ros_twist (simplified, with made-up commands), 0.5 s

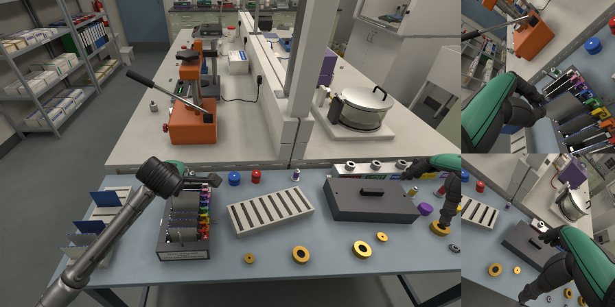R 360 -425 276, 0 1 -100, 100 0 0, 96, tips 15 -12 123, 21 106 124, 4 106 125, -13 107 122, -28 104 102. L 477 131 175, 9 15 -98, -100 -3 -9, 0, tips 15 -40 124, 24 -51 126, 7 -52 125, -10 -43 55, -22 -42 51. Base. Head -2 41. Camera 85 -4 649, 75 -3 -66, -4 -100 0

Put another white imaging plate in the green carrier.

right_twist: {linear: {x: 0.000, y: 0.000, z: 0.000}, angular: {x: 0.00, y: 0.00, z: 0.00}}
right_gripper: {position: 0.096}
right_thumb: {thumb_x: 0.000, thumb_y: 0.000, thumb_z: 0.000}
right_index: {index_x: 0.000, index_y: 0.000, index_z: 0.000}
right_middle: {middle_x: 0.000, middle_y: 0.000, middle_z: 0.000}
right_ring: {ring_x: 0.000, ring_y: 0.000, ring_z: 0.000}
right_little: {little_x: 0.000, little_y: 0.000, little_z: 0.000}
left_twist: {linear: {x: -0.003, y: 0.012, z: -0.009}, angular: {x: -0.07, y: -0.01, z: 0.01}}
left_gripper: {position: 0.000}
left_thumb: {thumb_x: 0.000, thumb_y: 0.000, thumb_z: 0.000}
left_index: {index_x: 0.000, index_y: 0.000, index_z: 0.000}
left_middle: {middle_x: 0.000, middle_y: 0.000, middle_z: 0.000}
left_ring: {ring_x: 0.000, ring_y: 0.000, ring_z: 0.000}
left_little: {little_x: 0.000, little_y: 0.000, little_z: 0.000}
cmd_vel: {linear: {x: 0.000, y: 0.000}, angular: {z: 0.000}}
head: {pan: 0.00, tilt: 0.00}
